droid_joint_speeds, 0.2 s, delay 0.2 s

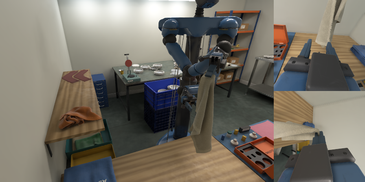R joints -34 54 83 -50 -91 -54, 724 13 1425, 81 -37 -45, 41 -19 89, 3. L joints -47 7 92 -80 -72 77, 554 8 1132, 92 38 -12, 38 -92 -2, 52. Torso joints 840. Base. Camera 1462 -144 1676, -87 -23 -44, -25 97 -2

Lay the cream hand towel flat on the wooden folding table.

[-0.01, 0.00, 0.00, -0.01, 0.00, 0.00, 1.00, -0.04, 0.48, -0.75, -0.43, -0.25, 0.41, 0.45, 0.000, 0.000, 0.000, 0.00]
